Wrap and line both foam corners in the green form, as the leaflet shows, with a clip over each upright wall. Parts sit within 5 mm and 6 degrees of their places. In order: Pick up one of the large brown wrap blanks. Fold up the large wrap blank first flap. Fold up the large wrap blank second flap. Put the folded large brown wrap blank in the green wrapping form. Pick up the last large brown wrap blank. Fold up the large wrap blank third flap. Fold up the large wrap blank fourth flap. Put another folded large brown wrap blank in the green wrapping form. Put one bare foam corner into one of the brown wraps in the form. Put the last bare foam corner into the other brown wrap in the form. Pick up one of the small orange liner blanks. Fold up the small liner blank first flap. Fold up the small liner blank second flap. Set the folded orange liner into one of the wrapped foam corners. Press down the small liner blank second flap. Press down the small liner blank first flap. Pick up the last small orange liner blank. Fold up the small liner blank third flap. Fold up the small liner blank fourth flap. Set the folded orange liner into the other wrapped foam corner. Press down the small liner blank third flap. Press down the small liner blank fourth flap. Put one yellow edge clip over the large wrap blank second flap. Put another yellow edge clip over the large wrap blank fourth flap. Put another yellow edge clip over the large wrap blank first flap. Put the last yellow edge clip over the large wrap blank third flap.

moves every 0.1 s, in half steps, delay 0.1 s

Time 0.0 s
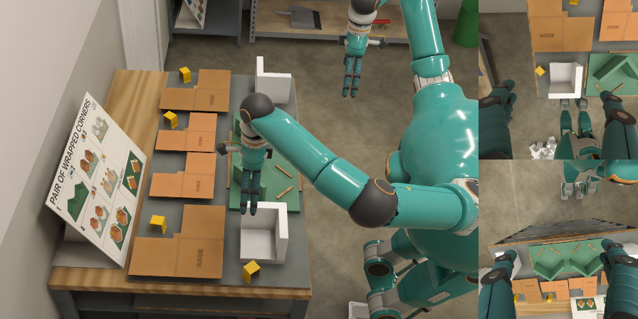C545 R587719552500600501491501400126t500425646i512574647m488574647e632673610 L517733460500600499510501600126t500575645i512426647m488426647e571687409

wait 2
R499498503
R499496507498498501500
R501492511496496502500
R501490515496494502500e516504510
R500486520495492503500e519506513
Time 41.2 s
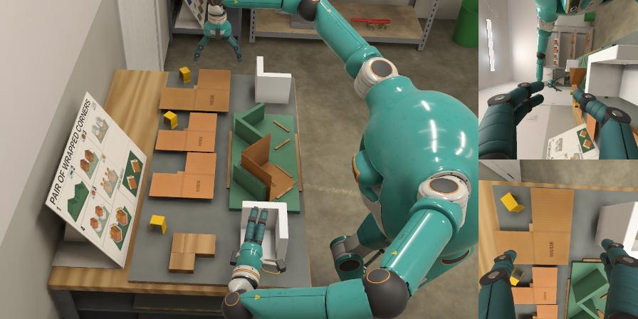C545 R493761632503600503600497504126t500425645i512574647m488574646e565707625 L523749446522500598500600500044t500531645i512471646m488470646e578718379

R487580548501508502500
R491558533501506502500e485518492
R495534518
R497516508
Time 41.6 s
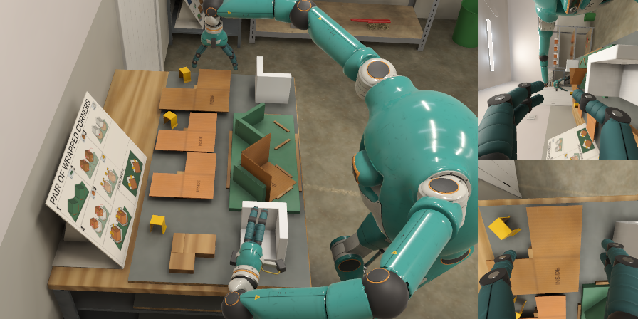C545 R490777643502600503600498498126t500425645i512574647m488574646e561713623 L523749446522500598500600500044t500531645i512471646m488470646e578718379

hold
hold
hold
R501506497
R501518497
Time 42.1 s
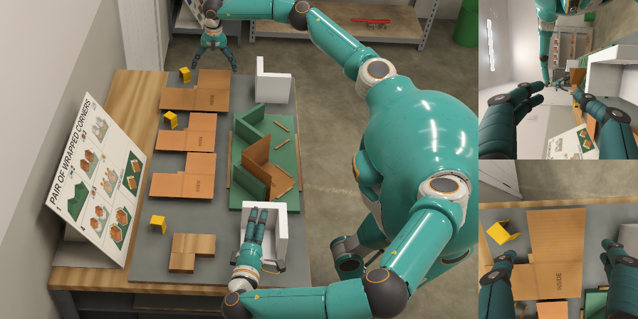C545 R490779644502600503600498498126t500425645i512574647m488574646e560713622 L523749446522500598500600500044t500531645i512471646m488470646e578718379

R501532497
R500544496
R501548497
R502546499
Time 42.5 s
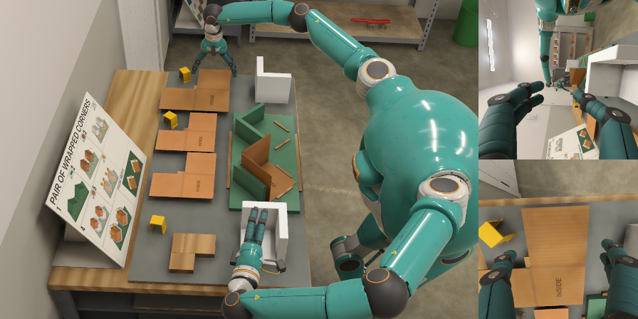C545 R490786644502600503600498498126t500425645i512574647m488574646e560715623 L523749446522500598500600500044t500531645i512471646m488470646e578718379

R500536500
R500522500
R500510500
hold
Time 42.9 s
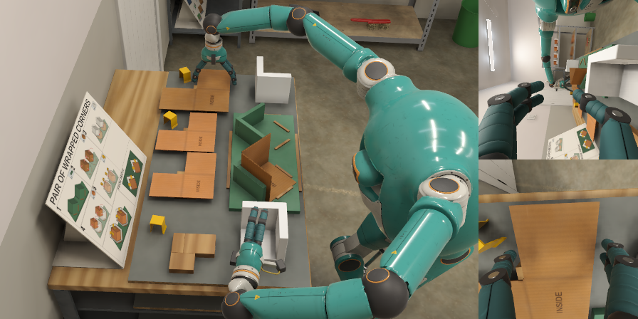C545 R490793644502600503600498498126t500425645i512574647m488574646e559718623 L523749446522500598500600500044t500531645i512471646m488470646e578718379

hold
R500500500
Rt500505500i500496500m500495500
Rt500512500i500488500m500487500
Rt500512500i500488500
Rt500502501i500499501m500499501
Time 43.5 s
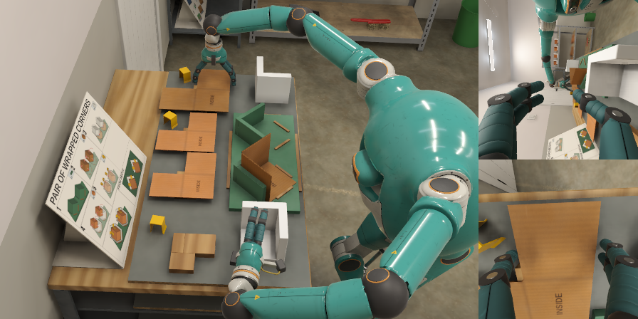C545 R490794644502600503600498498122t500430646i512569647m488569647e559719623 L523749446522500598500600500044t500531645i512471646m488470646e578718379

Rt500506503i500498502m500498502
Rt500512504i500493503m500493503
Rt500513503i500490503m500490503
Rt500513502i500489502m500489502
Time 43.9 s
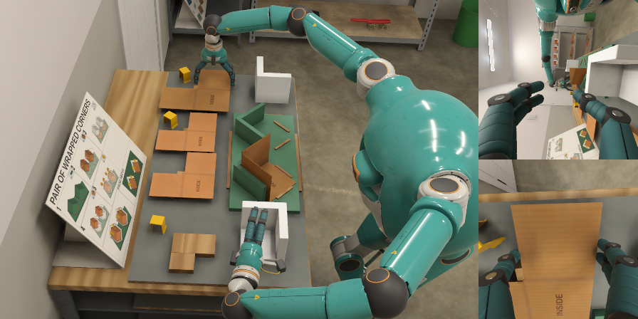C545 R490794644502600503600498498116t500433647i512567648m488566647e559719623 L523749446522500598500600500044t500531645i512471646m488470646e578718379

hold
hold
R500484500 L496498497499500498500
R499466498 L493496494496500497500
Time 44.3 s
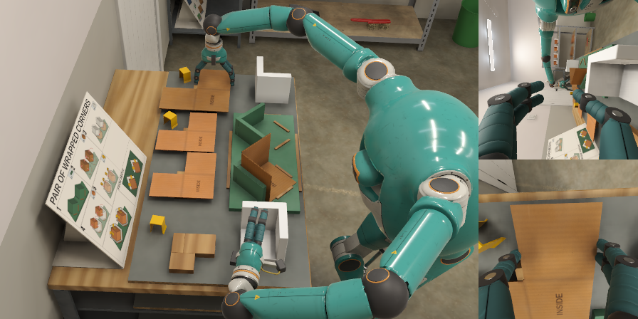C545 R490794644502600503600498498115t500434647i512566648m488565648e559719623 L523749446522500598500600500044t500531645i512471646m488470646e578718379

R502450490500502500500 L489494490495498494500
R507440477500506500500 L482492486493498490500
R513426452500510500500 L475488481491498486500
R519418427500516500500 L471486476490500483500
